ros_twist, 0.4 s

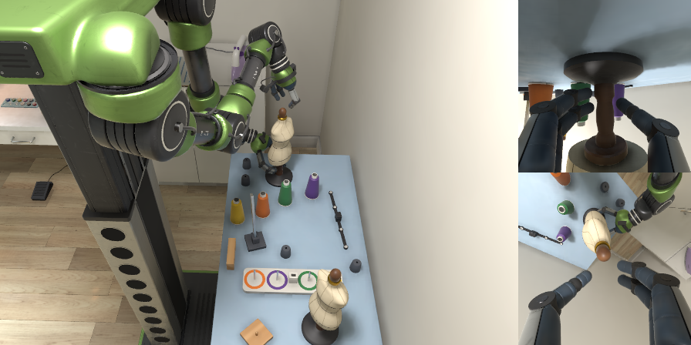R 336 372 1163, 10 26 -96, -67 73 13, 36, tips 0 -27 145, 12 26 146, -12 26 146. L 323 382 831, 59 -67 -45, 78 62 12, 32, tips 0 25 145, 12 -25 146, -12 -22 146. Base. Camera 281 -705 1977, -2 68 -74, 100 3 0

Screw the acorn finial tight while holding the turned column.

right_twist: {linear: {x: 0.178, y: -0.109, z: -0.019}, angular: {x: 0.26, y: 0.28, z: -0.14}}
right_gripper: {position: 0.036}
right_thumb: {thumb_x: 0.000, thumb_y: 0.000, thumb_z: 0.000}
right_index: {index_x: 0.000, index_y: 0.000, index_z: 0.000}
right_middle: {middle_x: 0.000, middle_y: 0.000, middle_z: 0.000}
left_twist: {linear: {x: -0.055, y: 0.075, z: 0.021}, angular: {x: 0.02, y: 0.00, z: 0.00}}
left_gripper: {position: 0.044}
left_thumb: {thumb_x: 0.000, thumb_y: 0.003, thumb_z: 0.000}
left_index: {index_x: 0.000, index_y: 0.003, index_z: 0.000}
left_middle: {middle_x: 0.000, middle_y: 0.000, middle_z: 0.000}
cmd_vel: {linear: {x: 0.000, y: 0.000}, angular: {z: 0.000}}
